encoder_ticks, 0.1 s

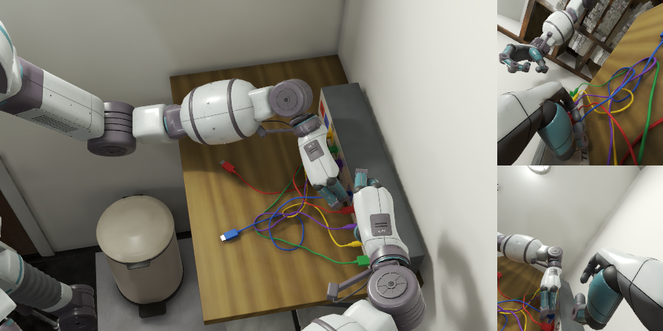R joints 61 41 -47 88 127 -50 -72, 738 -59 212, 16 67 -73, 9 72 68, 13, tips 24 35 133, 26 82 135, 9 55 93. L joints 39 15 -14 92 65 -72 -79, 742 61 43, 44 -25 -86, 1 96 -27, 0, tips 26 -45 132, 27 -71 134, 9 -54 89. Torso joints 534. Base. Camera 418 -640 1205, 10 58 -81, 98 -18 -1
2746,2512,1517,3053,3492,1475,1226,13,24,35,133,26,82,135,9,55,93,2488,2222,1887,3100,2785,1227,1148,0,26,-45,132,27,-71,134,9,-54,89,534,0,0,2048

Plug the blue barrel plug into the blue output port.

2749,2519,1498,3069,3500,1414,1201,14,24,35,133,26,81,135,9,55,93,2490,2224,1888,3106,2786,1223,1156,8,24,-39,134,27,-78,136,9,-54,93,534,0,0,2048
